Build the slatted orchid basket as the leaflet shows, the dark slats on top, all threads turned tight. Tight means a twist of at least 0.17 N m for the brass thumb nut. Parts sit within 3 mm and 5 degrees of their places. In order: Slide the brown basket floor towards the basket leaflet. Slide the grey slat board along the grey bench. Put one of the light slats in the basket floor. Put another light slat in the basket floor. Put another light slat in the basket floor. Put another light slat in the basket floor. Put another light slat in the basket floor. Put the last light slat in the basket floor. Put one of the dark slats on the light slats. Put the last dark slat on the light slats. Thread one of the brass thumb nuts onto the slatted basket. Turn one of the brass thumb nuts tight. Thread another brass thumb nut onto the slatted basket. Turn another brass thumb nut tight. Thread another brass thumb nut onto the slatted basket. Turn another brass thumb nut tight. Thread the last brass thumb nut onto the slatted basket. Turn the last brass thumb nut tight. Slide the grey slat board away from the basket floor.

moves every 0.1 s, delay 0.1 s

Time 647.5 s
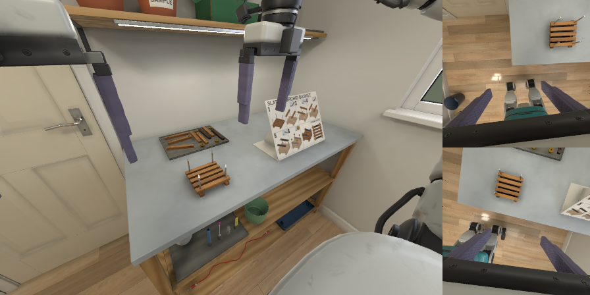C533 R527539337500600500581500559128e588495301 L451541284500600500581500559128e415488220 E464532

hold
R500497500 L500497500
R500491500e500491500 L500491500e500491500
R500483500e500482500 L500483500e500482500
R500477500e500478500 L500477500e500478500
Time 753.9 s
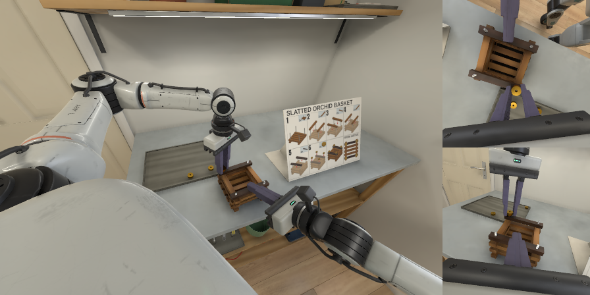C541 R524612323449541576583500556000e604569215 L502613342500600500427500431024e427539338 E543540

L500501501500557500500
L500501501500557500500e501498500
L500501501500557500500
L500501501500558500500
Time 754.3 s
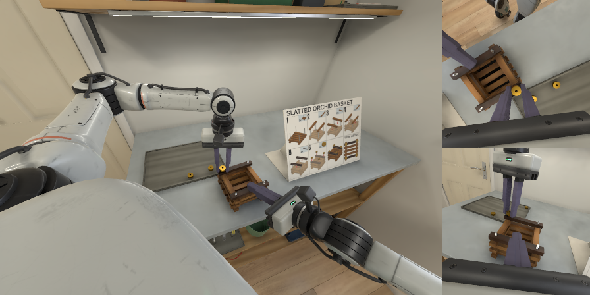C541 R524612323449541576583500556000e605570214 L501613342500600500401500511024e427540338 E543540

L500501501500558500500
L500501501500553500500e501499500
L500501501500533500500
L500501501500512500500
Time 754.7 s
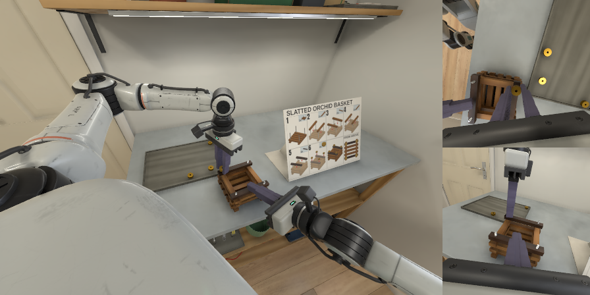C541 R524612323449541576583500556000e605570214 L501613342500600500442500581024e427540338 E543540

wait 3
R501505500
hold
hold
L500502500500500500510
hold
hold
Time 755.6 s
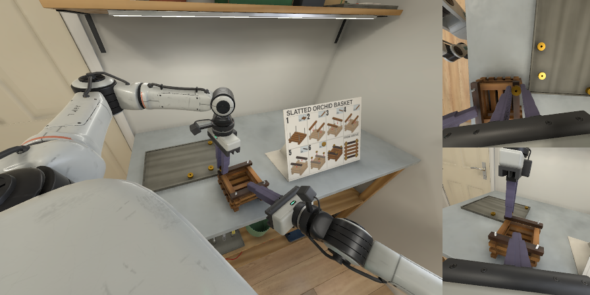C541 R524612323449541576583500556000e605569214 L501613342500600500451500587024e427540338 E543540

hold
L501501501
hold
L500500500500496500500
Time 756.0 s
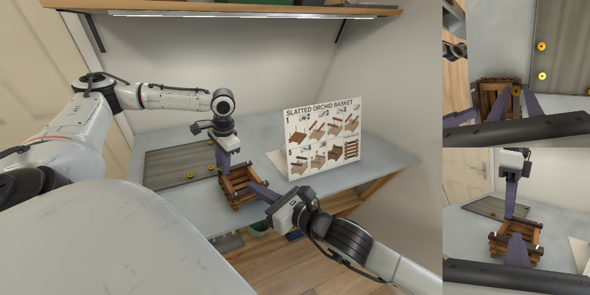C541 R524612323449541576583500556000e605569214 L501613342500600500451500587034e427540338 E543540

L500500500500476500500
L500500500500454500500
L500500500500444500500e501498500
L500500500500443500500
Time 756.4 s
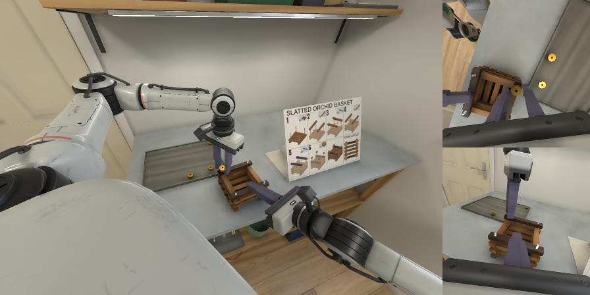C541 R524612323449541576583500556000e605569214 L501613342500600500417500556034e427540338 E543540

L500500500500442500500
L500500500500442500500
L500500501500442500500e501498500
L500500501500442501500
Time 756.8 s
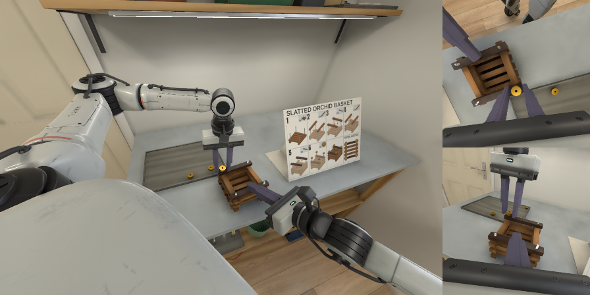C541 R524612323449541576583500556000e604570214 L501613342500600500404500472034e426541338 E543540

L500500500500442500500
L500500500500442500500
L500500500500442500500e501497500
L501500500500442500500
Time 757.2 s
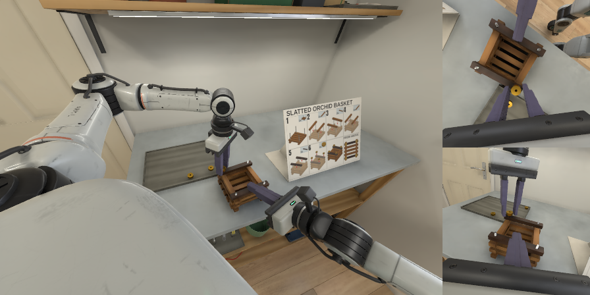C541 R524612323449541576583500556000e605570214 L501613342500600500460500408034e427541338 E543540

L500500500500443500500
L500500500500443500500
L500500501500442500500e501498500
L500500501500442500500
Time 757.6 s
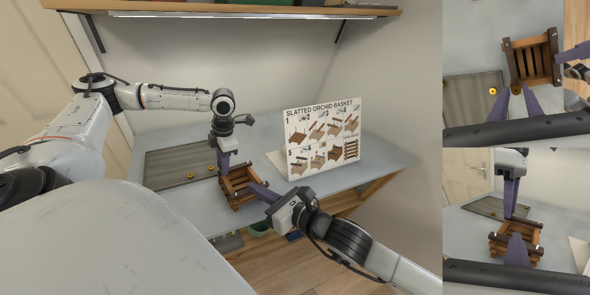C541 R524612323449541576583500556000e604570214 L501613342500600500534500406034e427540338 E543540

L500500501500442500500
L500501500500442500500
L500500500500442500500e500498500
L500500500500442500500
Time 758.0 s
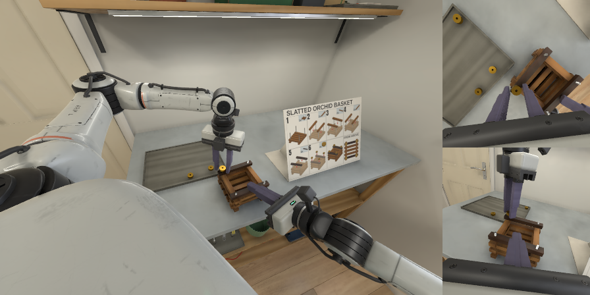C541 R524612323449541576583500556000e605570214 L501613342499600500597501476034e427540338 E543540

L500500500500442499500
L500500500500442499500
L500500500500442500500e501497500
L500500501500446500466
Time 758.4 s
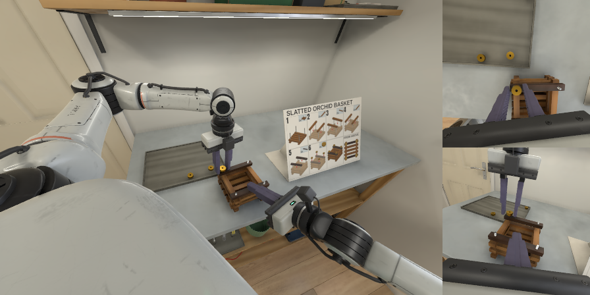C541 R524612323449541576583500556000e605570214 L501613342500600500581500559034e427540338 E543540

L501500501500467500500
L500500500500488500500
L500500500
hold
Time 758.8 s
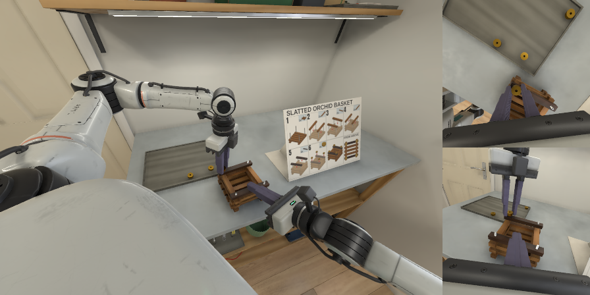C541 R524612323449541576583500556000e604570214 L501613342500600500550500586024e427539338 E543540

hold
L500500500500504500500
L500500500500525500500
L500500500500546500500
L500500500500556500500e501500500
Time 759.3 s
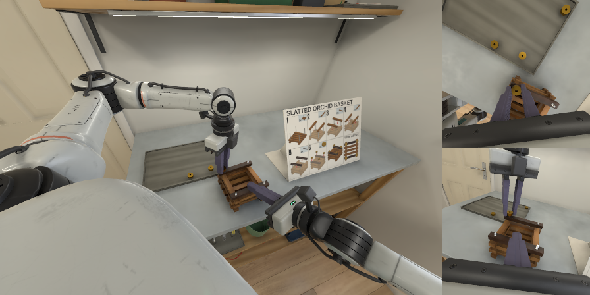C541 R524612323449541576583500556000e604570214 L501613342500600500563500577024e427539338 E543540

L500500500499558500500
L500500500499558500500
L500500500500557500500e501499500
L500500500500558500500
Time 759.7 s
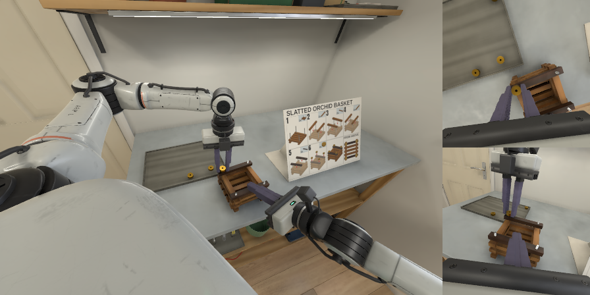C541 R524612323449541576583500556000e604570214 L501613342500600500599500514024e427540338 E543540

L500500500500558500500
L500500500500558500500e501500500
L500500500500558500500
L500500500500558500500
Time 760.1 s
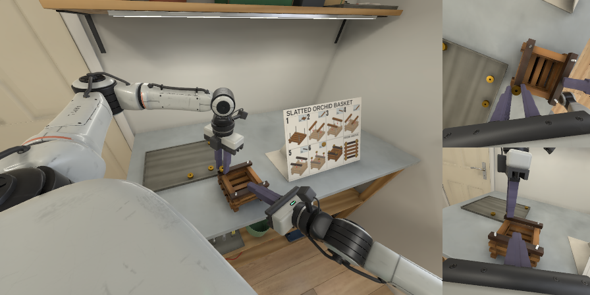C541 R524612323449541576583500556000e604570214 L502613342500600500567500425024e427540338 E543540

L499500500500558500500e502500500
L499500500500558501500
L499500500500558501500
L500500500500558500500e501498500
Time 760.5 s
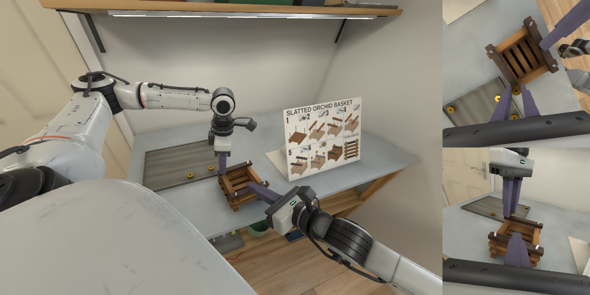C541 R524612323449541576583500556000e604570214 L501613342500600500486500401024e427540338 E543540

L500500500500558500500
L500500501500558500500
L500500501500558500500
L500501501500557500500e501499500
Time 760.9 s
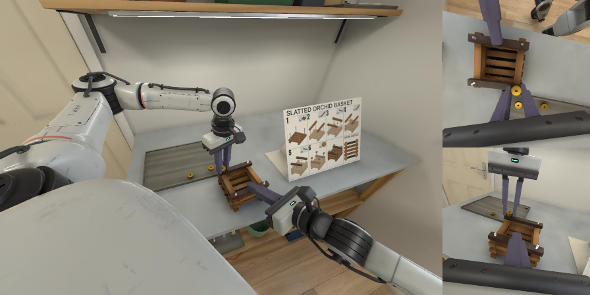C541 R524612323449541576583500556000e604570214 L502613342500600500415500447024e427540338 E543540

L500501501500557500500
L500501501500558500500
L500501501500558500500
L500501501500558500500e501498500
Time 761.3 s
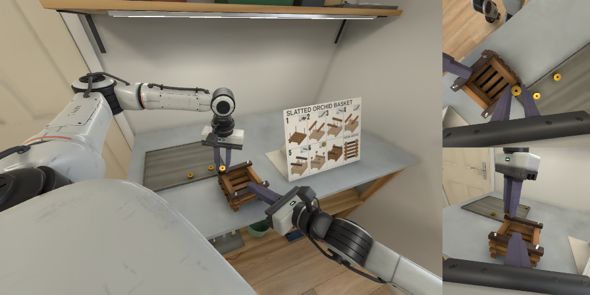C541 R524612323449541576583500556000e604570214 L501613342500600500405500531024e427540338 E543540

L500501501500554500500
L500501501500534500500
L500501501500512500500
hold
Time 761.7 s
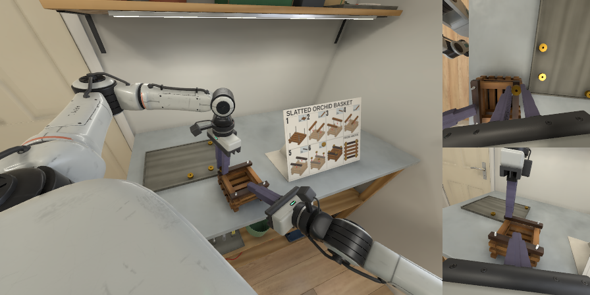C541 R524612323449541576583500556000e604570214 L501613342500600500449500586024e427540338 E543540

hold
L500500501500500500510
hold
hold
hold
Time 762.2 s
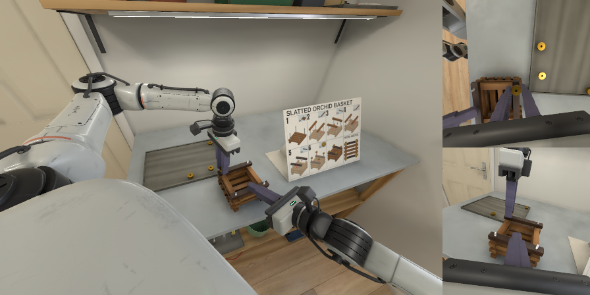C541 R524612323449541576583500556000e604570214 L501613342500600500451500587034e427540338 E543540

hold
hold
L500501500500487500500
L500501500500464500500
L500500500500448500500
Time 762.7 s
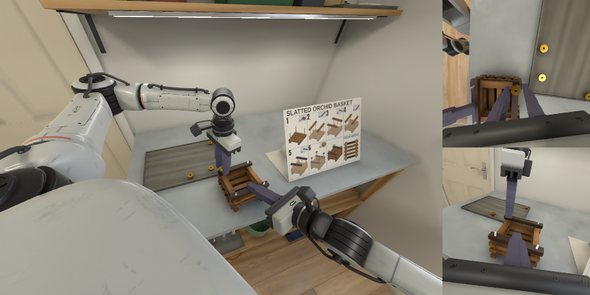C541 R524612323449541576583500556000e604570214 L501613342500600500438500578034e426540338 E543540

L500500500500443500500e501499500
L500500500500442500500
L501500500500442500500
L500501500500442500500e501498500
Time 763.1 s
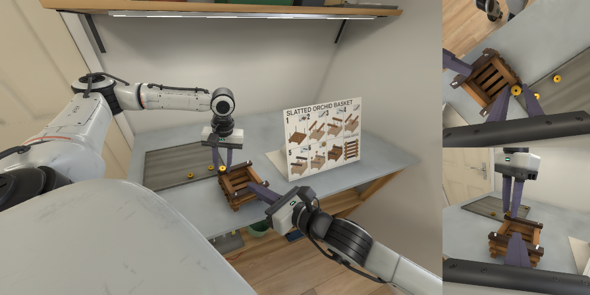C541 R524612323449541576583500556000e604570214 L501613342500600500400500505034e426540338 E543540

L500501500500442500500
L500500500500442500500
L500500500500442500500
L500500501500442500500e501497500
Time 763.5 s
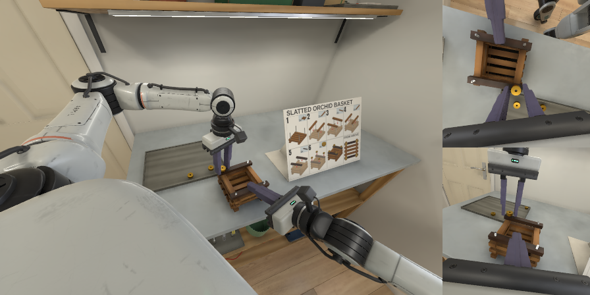C541 R524612323449541576583500556000e605569214 L501613342500600500432500426034e427540338 E543540

L500500501500442500500
L501500500500442500500
L500501500499442500500
L500501500500442500500e500498500
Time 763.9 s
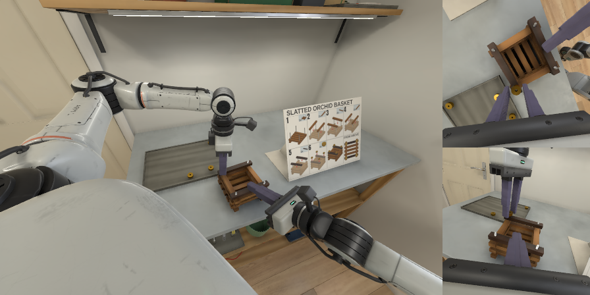C541 R524612323449541576583500556000e605569214 L501613342500600500513500401034e427539338 E543540

L500500500500442500500
L501500500500443500500
L500501501500443500500
L500500501500442500500e500498500
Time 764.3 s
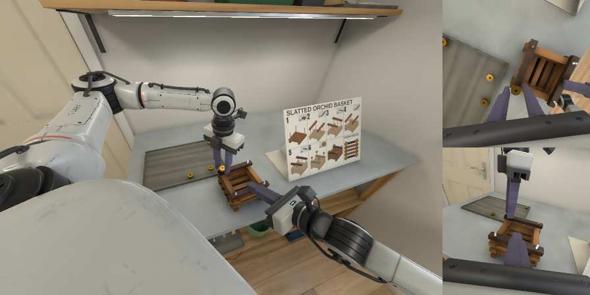C541 R524612323449541576583500556000e605569214 L502613342500600500584501446034e427539338 E543540

L500500500500442500500
L500500500500442500500
L500501500500442500500
L500500501500442499500e498498499
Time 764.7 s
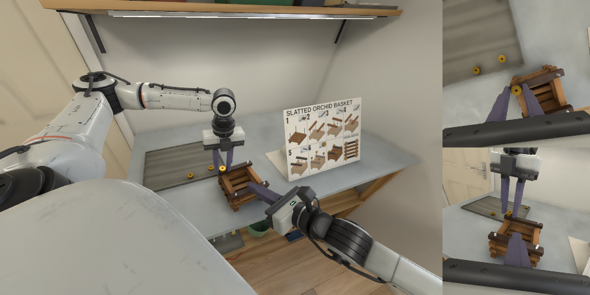C541 R524612323449541576583500556000e604570214 L501613342499600500595501530034e427540338 E543540

L500500501500442499500
L500500500500455500466
L500500500500478500500
hold
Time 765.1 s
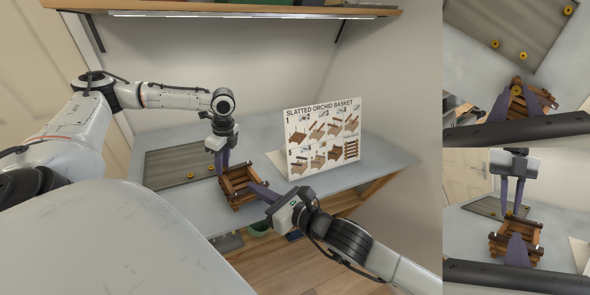C541 R524612323449541576583500556000e605570214 L501613342500600500552500586034e427539338 E543540

hold
hold
hold
L500501500500514500500
L500501500500537500500
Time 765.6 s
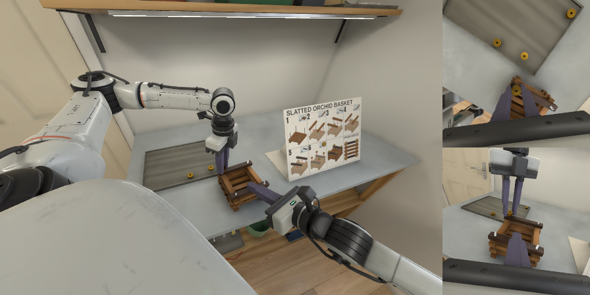C541 R524612323449541576583500556000e604569214 L501613342500600500552500585024e427539338 E543540

L500501500500552500500e501498500
L500501500500557500500
L500501500500558500500
L500501500500558500500
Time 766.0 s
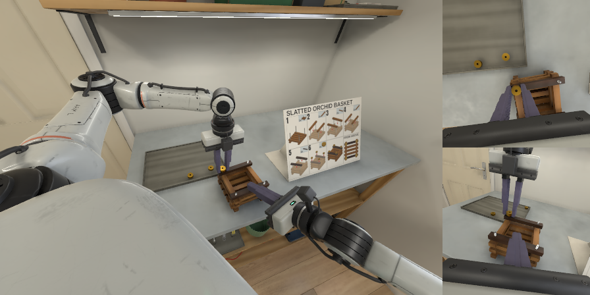C541 R524612323449541576583500556000e604570214 L501613342500600500597500525024e427539338 E543540

L500501500500558500500e501499500
L500501500500558500500
L500501500500558500500
L500501500500558500500
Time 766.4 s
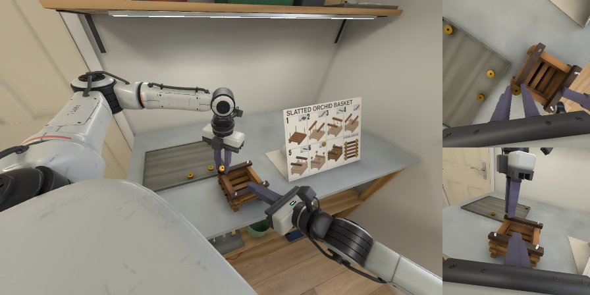C541 R524612323449541576583500556000e604570214 L502613342500600500581500442024e427539338 E543540

L500501500500558501500e500497500
L500501500500558501500
L500501500500558500500
L499501500500558500500
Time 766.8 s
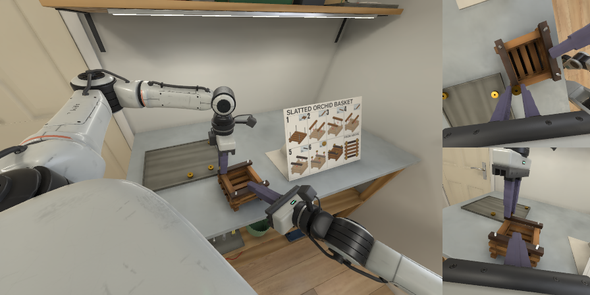C541 R524611323449541576583500556000e605569214 L501612342500600500507500400024e427538338 E543540

L499501500500558500500
L500501500500558500500e500498500
L500501501500558500500
L500501501500558500500
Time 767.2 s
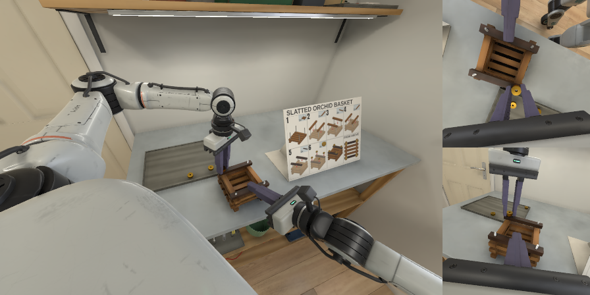C541 R524612323449541576583500556000e605570214 L501613342500600500428500430024e427540338 E543540

L500501501500557500500
L500501501500557500500e501499500
L500501501500558500500
L500501501500558500500
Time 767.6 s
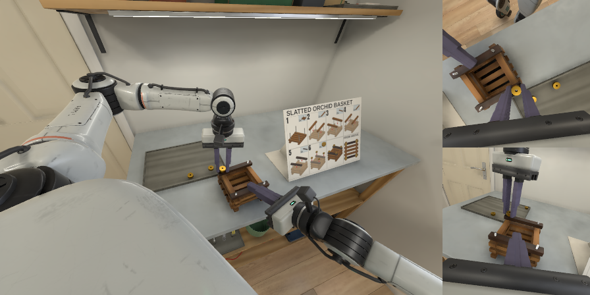C541 R524612323449541576583500556000e604570214 L501613342500600500400500510024e427540338 E543540

L500501501500558500500
L500501501500558500500e501498500
L500501501500545500500
L500501501500522500500
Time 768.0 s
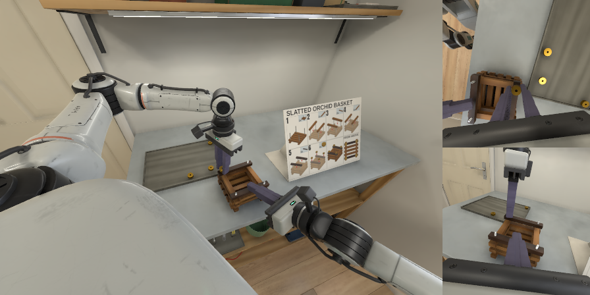C541 R524612323449541576583500556000e604570214 L501613342500600500442500581024e427540338 E543540

hold
hold
L500501501500500500510
hold
hold
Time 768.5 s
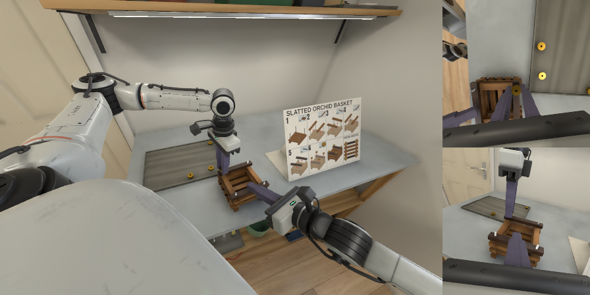C541 R524612323449541576583500556000e604570215 L501613342500600500451500587024e427540338 E543540

hold
hold
hold
L500500500500496500500
L500500500500476500500
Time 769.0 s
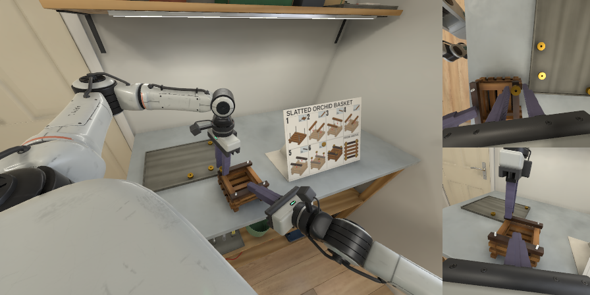C541 R524612323449541576583500556000e604570214 L501614342500600500451500587034e427540338 E543540

L500500500500454500500
L500500500500444500500
L500501500500442500500e501499500
L501501500500442500500
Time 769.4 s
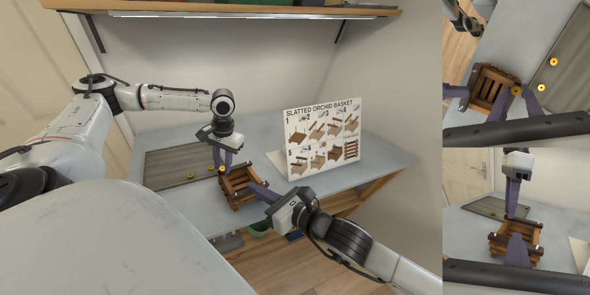C541 R524612323449541576583500556000e604570214 L501614342500600500411500546034e426541338 E543540

L501500500500442500500
L500500500500442500500e501498500
L500500501500442500500
L500500500500443500500
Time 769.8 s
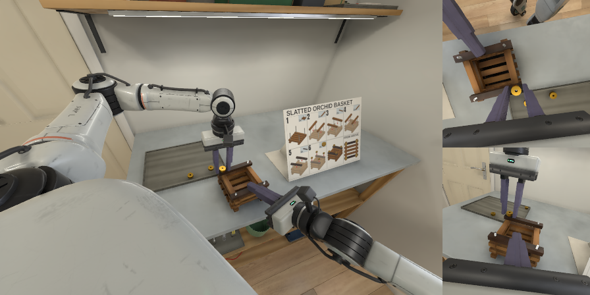C541 R524612323449541576583500556000e604570214 L501614342500600500408500462034e427540338 E543540

L500500500500443500500
L500501501500442500500e501497500
L500501501500442500500
L500500500500442500500
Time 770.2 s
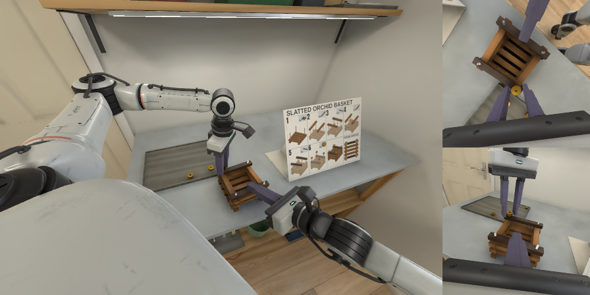C541 R524612323449541576583500556000e604570214 L501614342500600500469500405034e427540338 E543540

L500500500499442500500
L500500500500442500500e500498500
L500500500500442500500
L501500500500442500500
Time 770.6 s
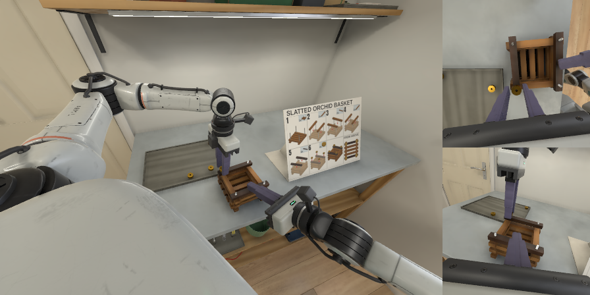C541 R524612323449541576583500556000e605570214 L501614342500600500553500416034e427540338 E543540

L500501500500442500500
L500501501500442500500e501497500
L500500501500442500500
L500500500500442499500
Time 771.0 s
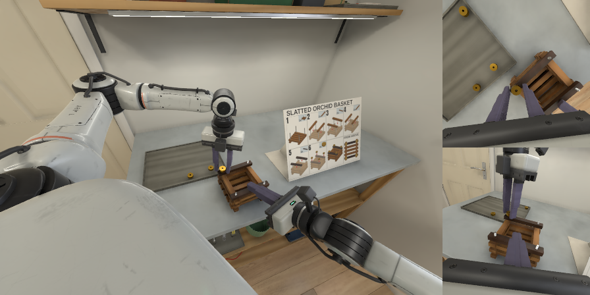C541 R524612323449541576583500556000e605570214 L501614342499600500599501487034e427539338 E543540

L500500500500442499500
L500500500500443500500
L500500500500447500466e501497500
L500500501500466500500
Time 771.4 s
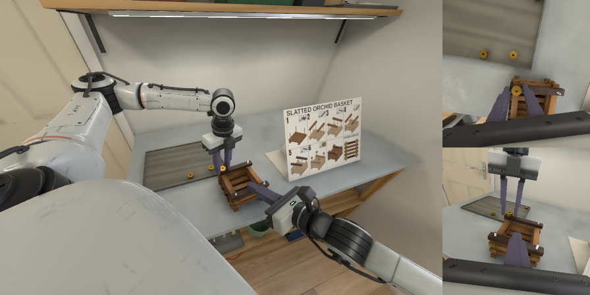C541 R524612323449541576583500556000e605570214 L501613342500600500574500567034e427540338 E543540

hold
L501501500500498500500
L501501500500504500500
L501501500500525500500
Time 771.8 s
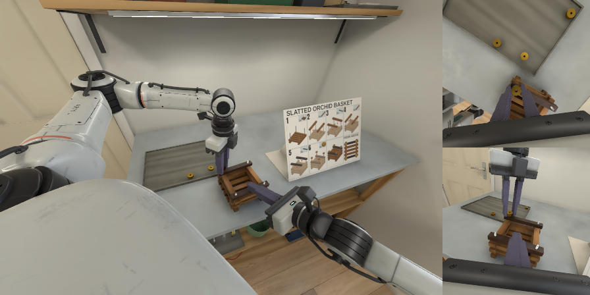C541 R524612323449541576583500556000e605570214 L501613342500600500550500586024e427539338 E543540

L500501500500546500500
L500501500499556500500
L500501500499558500500e501500500
L500501500500558500500
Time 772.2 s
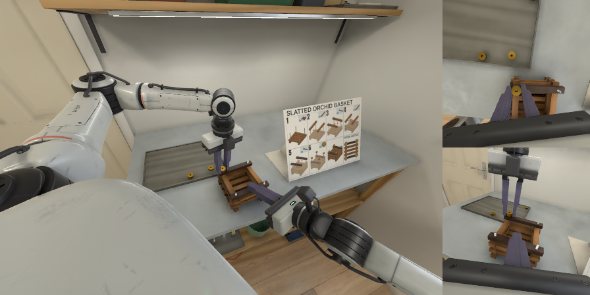C541 R524612323449541576583500556000e604570214 L501613342500600500589500545024e427540338 E543540

L500501500500558500500
L500501500500558501500e500498500
L500501500500558501500
L500501500500558501500
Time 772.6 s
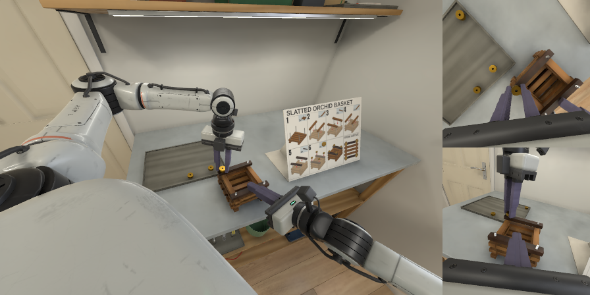C541 R524612323449541576583500556000e605569214 L502613342500600501592500461024e427539338 E543540

L500501500500558501500
L499501500500558500500e501500500
L499501500500558500500
L499501500500558501500
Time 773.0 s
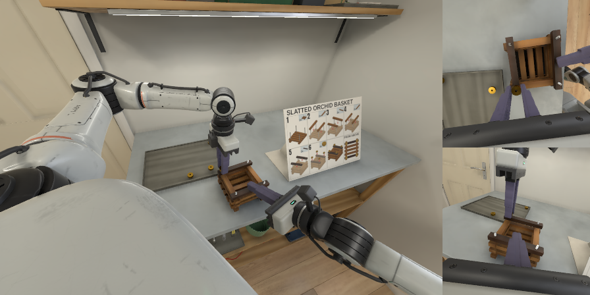C541 R524612323449541576583500556000e605569214 L502613342500600500529500404024e427540338 E543540

L499501500500558501500e500498500
L499501501500558501500
L499501501500558500500
L499501501500557500500
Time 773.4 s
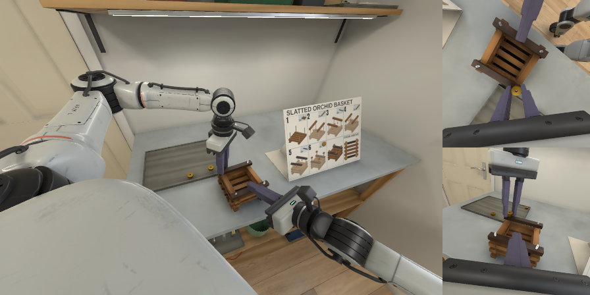C541 R524612323449541576583500556000e604569215 L501613342500600500445500416024e427539338 E543540

L499501501500557501500
L500501501500558501500e502498501
L500501501500558500500
L500501501500558500500
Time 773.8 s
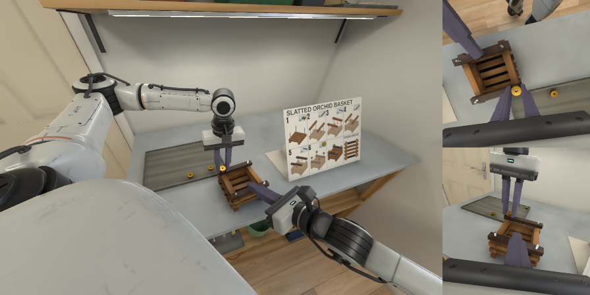C541 R524612323449541576583500556000e604570214 L501614342500600500401500488024e427541338 E543540

L500501501500558500500
L500501501500558500500e501500500
L500501501500554500500
L500501501500534500500
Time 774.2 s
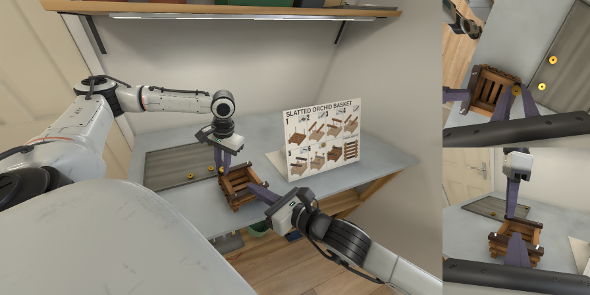C541 R524613323449541576583500556000e604570214 L501615342500600500427500568024e427541338 E543540

L500501501500512500500
hold
hold
L501501501500500500510
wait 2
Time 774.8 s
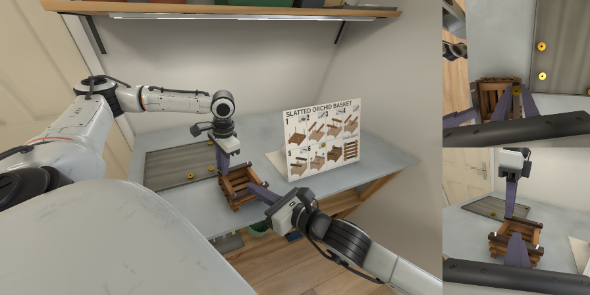C541 R524613323449541576583500556000e604570214 L501615342500600500451500587024e427542338 E543540

hold
hold
hold
L500500500500487500500
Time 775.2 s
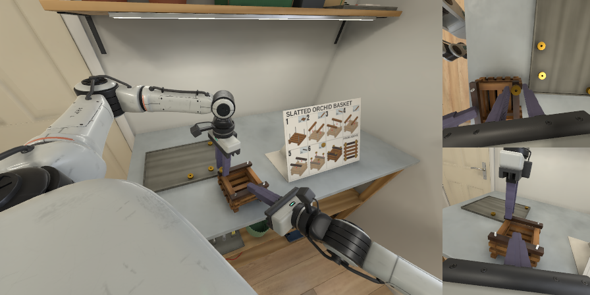C541 R524613323449541576583500556000e604570214 L502615342500600500451500587034e427542338 E543540

L500500500500464500500
L500500500500448500500
L500500500500443500500
L500500500500442500500e501499500
